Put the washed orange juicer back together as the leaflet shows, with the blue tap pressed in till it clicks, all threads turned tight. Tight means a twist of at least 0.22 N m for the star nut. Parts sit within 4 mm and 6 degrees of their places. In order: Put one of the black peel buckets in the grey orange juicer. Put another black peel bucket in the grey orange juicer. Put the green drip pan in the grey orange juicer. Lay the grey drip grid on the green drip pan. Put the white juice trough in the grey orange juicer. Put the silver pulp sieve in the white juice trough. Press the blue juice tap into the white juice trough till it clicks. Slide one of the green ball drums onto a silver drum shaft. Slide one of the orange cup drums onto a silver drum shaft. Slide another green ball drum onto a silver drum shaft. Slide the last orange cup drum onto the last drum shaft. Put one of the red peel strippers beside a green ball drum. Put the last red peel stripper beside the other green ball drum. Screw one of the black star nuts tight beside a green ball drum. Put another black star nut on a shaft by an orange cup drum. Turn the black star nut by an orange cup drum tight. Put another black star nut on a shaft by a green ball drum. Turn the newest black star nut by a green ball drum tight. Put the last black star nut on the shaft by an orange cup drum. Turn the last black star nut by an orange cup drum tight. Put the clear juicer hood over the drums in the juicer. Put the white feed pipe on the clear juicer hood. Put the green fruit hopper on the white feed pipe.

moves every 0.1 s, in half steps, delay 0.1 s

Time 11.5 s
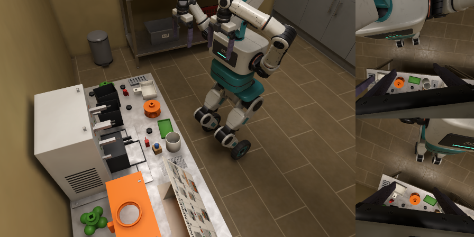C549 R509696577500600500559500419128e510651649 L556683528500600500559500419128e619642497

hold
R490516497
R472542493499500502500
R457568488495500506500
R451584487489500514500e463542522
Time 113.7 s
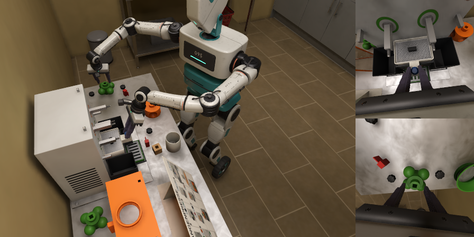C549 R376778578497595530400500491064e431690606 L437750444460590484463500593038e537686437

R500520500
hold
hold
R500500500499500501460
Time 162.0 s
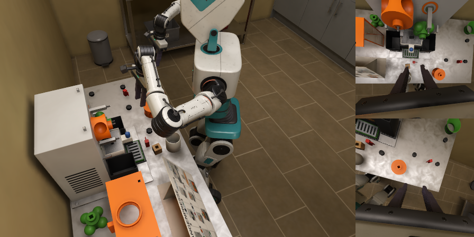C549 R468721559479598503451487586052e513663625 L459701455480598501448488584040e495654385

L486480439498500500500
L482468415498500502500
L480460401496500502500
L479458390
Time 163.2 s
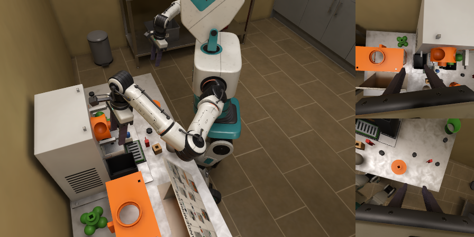C549 R468721559479598503451487586052e513663625 L443691390479598495447492584064e515669369

L451572408492500503500
L448584419492500503500
L449592429494498503500
L450600439494498503500e496512500
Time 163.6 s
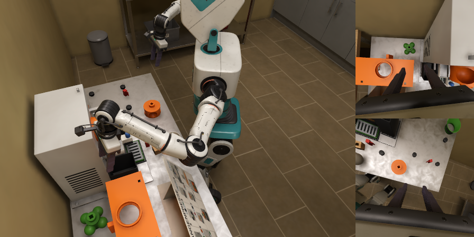C549 R468721559479598503451487586052e513663625 L432707371478597492447495584064e515673368

L449604447e490510503
L449606455494500505500e480510506
L452610461
L452612466494500503500
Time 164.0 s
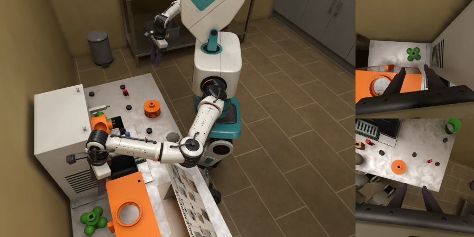C549 R468721559479598503451487586052e513663625 L422730359477597489446497584064e511675369

L453612468494498503500
L455606476
L460596482496500504500
L469580487
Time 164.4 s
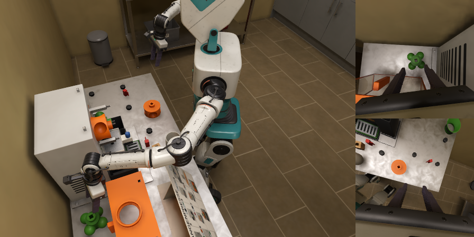C549 R468721559479598503451487586052e513663625 L413753352477596486445499584064e501680374

L475562492496500502500
L482542496
L488526499
L494514501
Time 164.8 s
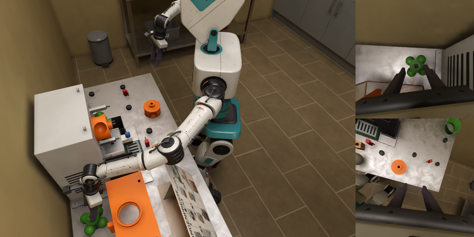C549 R468721559479598503451487586052e513663625 L408765350476596484445500584064e496685377

hold
hold
hold
hold
L496522502e491502507
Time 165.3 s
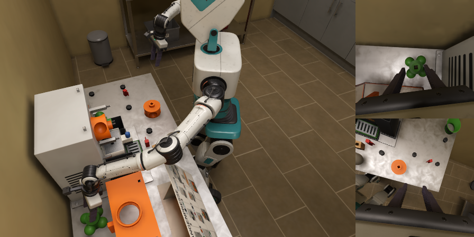C549 R468721559479598503451487586052e513663625 L408766350475596484445500584064e496685378

L492546503500502500500
L490554503
L494552501
L496542498
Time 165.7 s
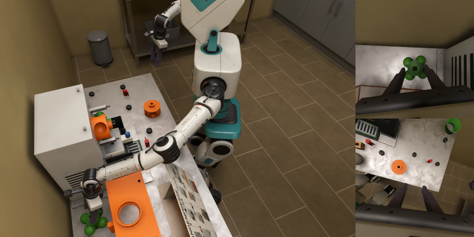C549 R468721559479598503451487586052e513663625 L406776351475596485446500584064e492689381

L496532498
L500518498
hold
L500500500
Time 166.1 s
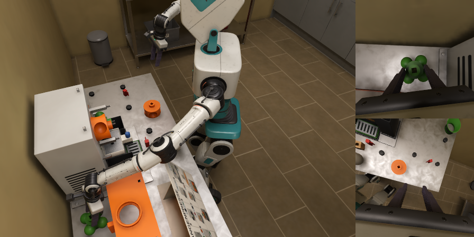C549 R468721559479598503451487586052e513663625 L406781351475596485446500584064e490692383

L500500500500500500460
L500500500500500500460
L500500500500500500460
hold
L500500500500500500460
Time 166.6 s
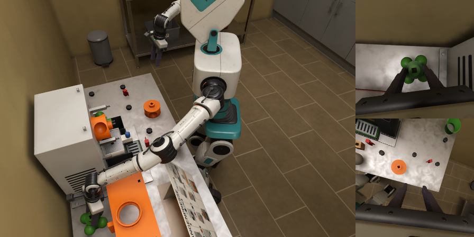C549 R468721559479598503451487586052e513663625 L406781351475596485446500584047e490692383

L500500500500500500490
L500500500500500500490
L500500500500500500490
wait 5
L500470500
L500438500
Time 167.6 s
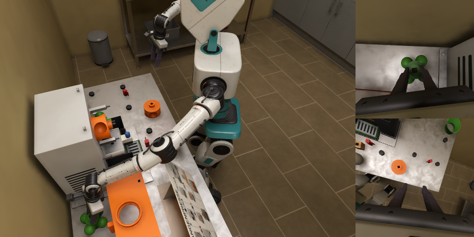C549 R468721559479598503451487586052e513663625 L406780351476596485446500584037e491691382

L498408502
L501394506e524450478
L505382514e528444479
L510376519
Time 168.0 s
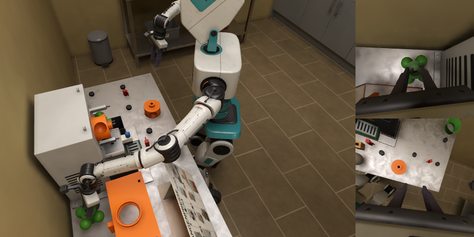C549 R468721559479598503451487586052e513663625 L406761351475596484446500584037e494684379

L514372523
L517370526
L517370528
L519372532
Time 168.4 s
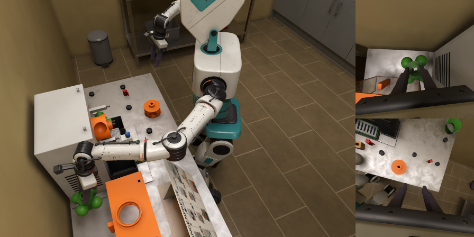C549 R468721559479598503451487586052e512663625 L409733357475596484446500584037e500674375

L524372536e512458501
L526374540
L531376545
L535380551
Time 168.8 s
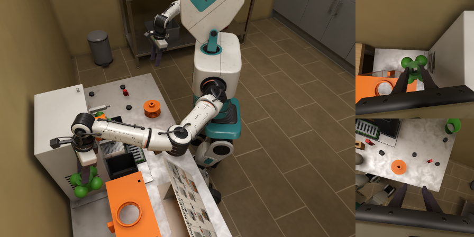C549 R468721559479598503451487586052e513663625 L416703365475596484446500584037e503664375

L542386558
L549394566
L557404573502502500500
L564418582e515462505
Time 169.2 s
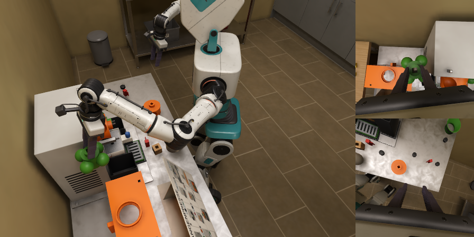C549 R468721559479598503451487586052e512663625 L427680379475596485446499584037e505658376

L571438593504502498500e528458501
L578460601506502497500e538458498
L583488604508502497500e538474494
L581512605508502497500e529492491
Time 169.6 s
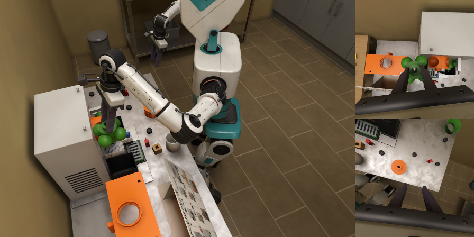C549 R468721559479598503451487586052e512663625 L443672400475596488447497585037e512650375

L576534603508502497500e517504490
L572550603508502495500e509508493
L566564600508502495500e504508496
L558572597
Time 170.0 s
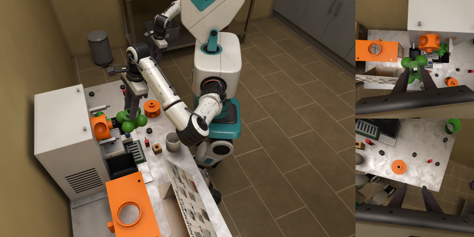C549 R468721559479598503451487586052e512663625 L459682421477597492448494585037e515652373

L551582593508500497500
L543590592508502495500
L531594589508502495500e471492515
L517596589508502495500e460484526
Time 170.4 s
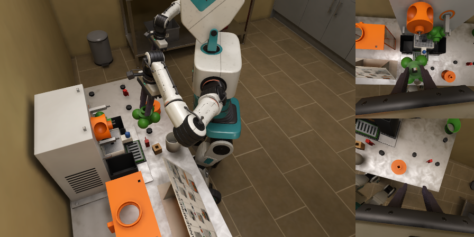C549 R468720559479598503451487586052e512663625 L468699438478597495448492585037e513652374

L498592585508502497500e447484535
L479580576508502497500e440488542
L463556558e446492540
L456534541e457496532
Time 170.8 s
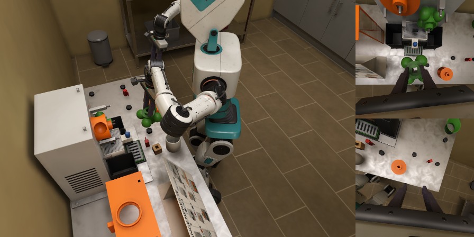C549 R468721559479598503451487586052e512663625 L465718456480598500449490585037e499649384

L460516526504500500500e472500521
L471506515e483502512
L485500508e492500505
Le498500502
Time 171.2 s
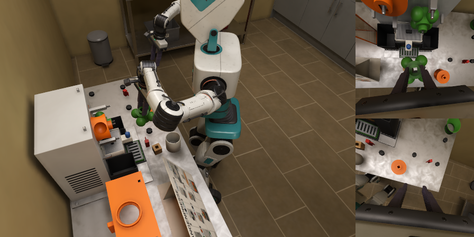C549 R468721559479598503451487586052e512663625 L458721459480598501449488585037e495649387

hold
L500498500
B500500501
B498500508
B496500522
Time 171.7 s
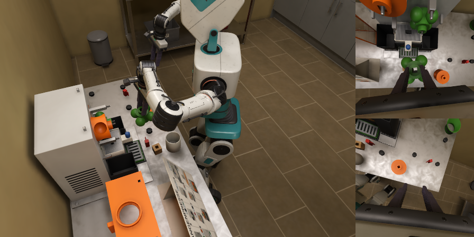C549 R468721558479598503450487586052e512663624 L458721459480598501448488585037e496649386

B493500538
L502496498 B491500551
R500500496 B488499561
L502498498 B487499567
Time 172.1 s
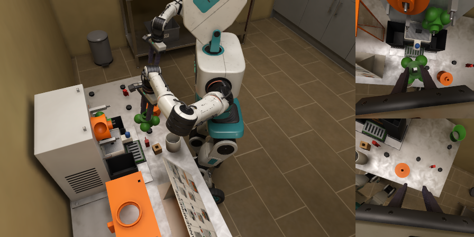C549 R464721546479598500440487579052e498663616 L467721446480598499438488578037e517649378

B487499570
B488499568
B488499563
L500496502 B490500555
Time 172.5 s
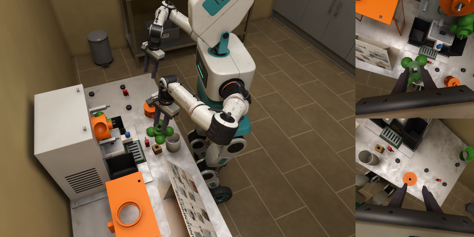C549 R462721525480598496425487565052e480663600 L486721428481598495423488563037e549649372

B492500543
R499500502 B495500528
B498500513
R499500504 L497498503
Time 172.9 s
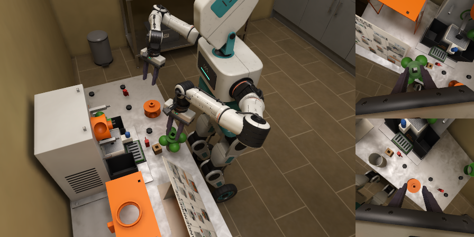C549 R463721514480598494418487556052e474663593 L498721420481598493417488554037e563649372

hold
hold
hold
R499526508500512496512 L474510512
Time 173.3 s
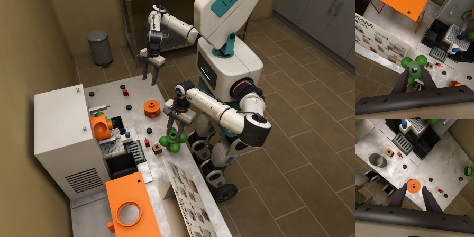C549 R463721514480598494418487556052e474663593 L498721420482598492417488554037e563649372

R497556520498526493500 L449524522497502501500
R493582530500538489500 L443526521486512503500
R494594534500544487500 L453518512473522505500
R496602535499548487500 L464510506463532508500
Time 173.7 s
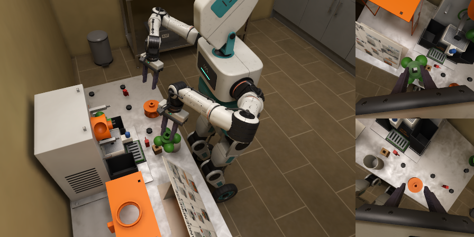C549 R462734518486599497431492572064e474671596 L488726424480597486420492559037e549646378

R496604535499550487500e509538521 L471508504457538507500e444470552
R495596530498546489500 L473504503454538508500e447470557
R497586526497540490500 L472502500454538508500e450474558
R499570521499532491500 L471504502454538508500e452482561
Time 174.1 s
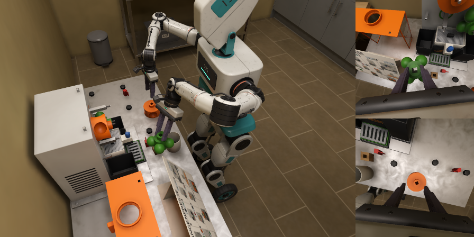C549 R461756525495600500460498592064e476679599 L481728424467587463439511579037e537640391

R498554516500524494500 L471502504454538508500e451488563
R498534510500516496500 L472502507455538507500e453492563
R500520506499510497500 L472502507455538507500e457496565
R499508502 L471500508454538508500e458500567
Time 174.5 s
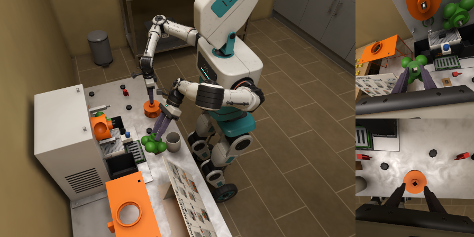C549 R460767529500600500476500597064e477682600 L475729425449568448463537585037e526639405

R500502500 L471500510454538508500
L471500510454538508500
L470500512452538508500
L471500515452538508500
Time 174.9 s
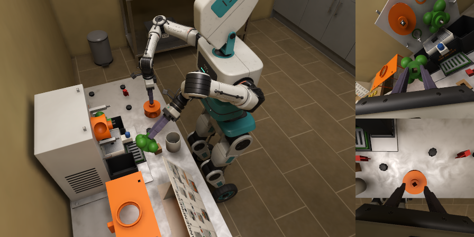C549 R460767529500600500477500597064e477682600 L468730427429545446483564575037e517641420

L473500515454538508500
L473502515455538507500e472542534
L472502517455538507500e475580452
L470504517454538508500e488610384
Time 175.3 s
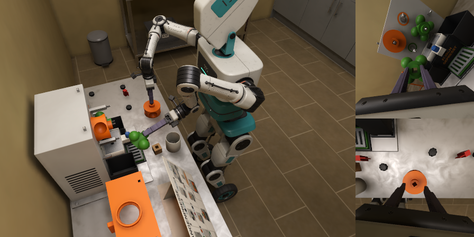C549 R460767529500600500477500597064e477682600 L461730431412523458499586550037e511651423

L472504511454536508500e511614367
L475502510456534509500e531596383
L478498513460532509500e540570404
L483498511467526507500e539550431
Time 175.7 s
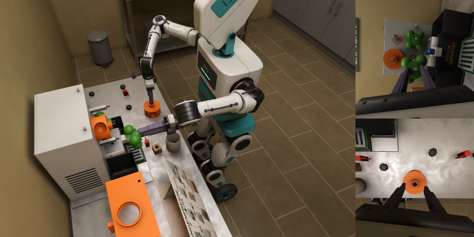C549 R460767529500600500477500597064e477682600 L456732434402507479503598519037e516671398

L486498508476520506500e530530454
L489498507483514504500e522520470
L492496504488508504500e513510481
hold
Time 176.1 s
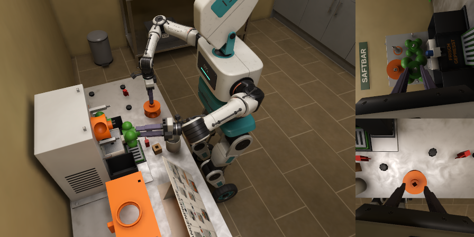C549 R460767529500600500477500597064e477682600 L453732436400501492501600502037e521676391

hold
hold
L500498500499502502500
hold
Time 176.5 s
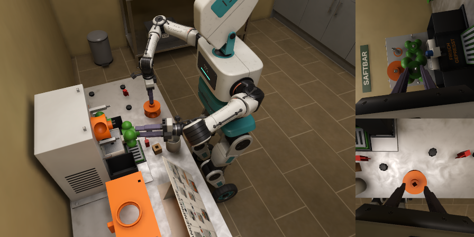C549 R460767529500600500477500597064e477682600 L453732436400501493501600500037e521675390

hold
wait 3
L499496502
hold
hold
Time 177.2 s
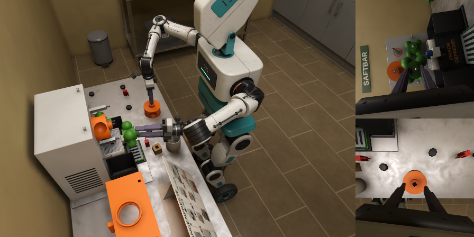C549 R460767529500600500477500597064e477682600 L453732436400501494501600500037e521675390

hold
L486500493499498502500e508514490
L471504485e517520478
L468506484500498500500e520520475
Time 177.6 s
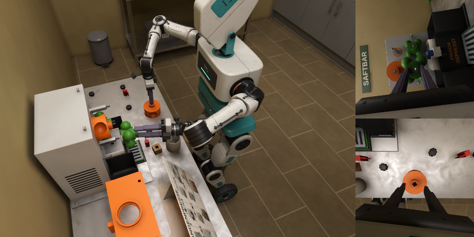C549 R460767529500600500477500597064e477682600 L449733434400501493501600500037e523677388

L470502489e518524479
L473500492e513520483
L478496492e507510492
Le504504495
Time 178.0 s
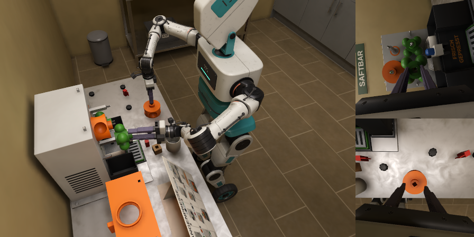C549 R460767529500600500477500597064e477682600 L444734432400502492502600500037e526681385

L496496499
L500496500
hold
L496498499499500504500
L479498492e507512494
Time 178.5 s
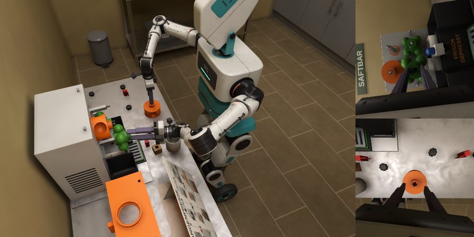C549 R460767529500600500477500597064e477682600 L443733432400502492502600500037e526681385

L463496486e514516486
L454496481e513516488
L452496480e512522490
L457496484e512522490
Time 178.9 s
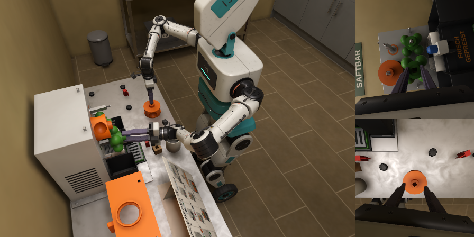C549 R460767529500600500477500597064e477682600 L435734429400501492501600500037e529685382

L464496487e508524495
L474496490
L481496493
L491494496
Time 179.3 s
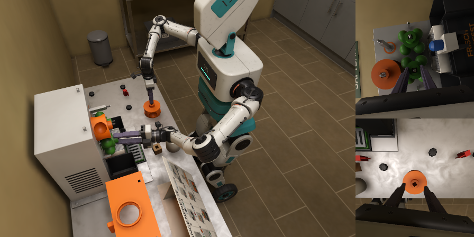C549 R460767529500600500477500597064e477682600 L427734426400501492501600500037e530688382

hold
hold
L500498500
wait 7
R502522501500502500500 L500500500500500500515
R504544500500504500500
